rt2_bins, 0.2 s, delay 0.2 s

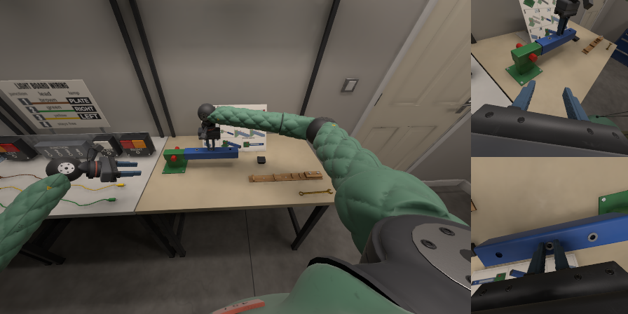R 827 -175 134, 0 1 -100, 32 95 1, 17. L 751 182 181, 23 -82 -52, -96 -26 0, 55. Camera 142 -31 676, 69 -29 -66, -39 -92 0

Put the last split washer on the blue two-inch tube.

0 128 128 128 128 128 128 182 128 128 128 128 128 128 128
